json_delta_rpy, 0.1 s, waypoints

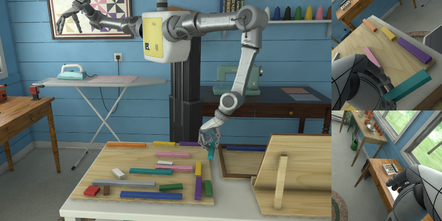R 495 -329 548, 0 0 -100, 100 0 0, 104, tips 9 -10 133, 25 112 135, 7 113 135, -11 113 131. L 174 588 65, -12 12 -99, -68 71 17, 18, tips 16 -34 135, 26 -68 136, 7 -69 136, -11 -45 66. Base. Camera 947 1423 604, -51 -80 -31, -84 54 -2

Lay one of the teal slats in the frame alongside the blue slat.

{"right": {"position": {"x": 0.5, "y": 0.0, "z": 0.1}, "rotation": {"roll": 0.0, "pitch": -0.1, "yaw": 0.0}}, "left": {"position": {"x": -25.1, "y": 10.2, "z": -0.2}, "rotation": {"roll": 1.6, "pitch": 1.0, "yaw": 14.0}, "grip": 0.04, "thumb": {"thumb_x": 1.0, "thumb_y": -5.7, "thumb_z": -1.3}, "index": {"index_x": -0.4, "index_y": 2.7, "index_z": -0.6}, "middle": {"middle_x": -0.1, "middle_y": 2.8, "middle_z": -0.7}, "ring": {"ring_x": 0.0, "ring_y": 0.1, "ring_z": 0.1}}, "base": {"forward": 0.0, "left": -0.2, "turn_left": 0.0}}
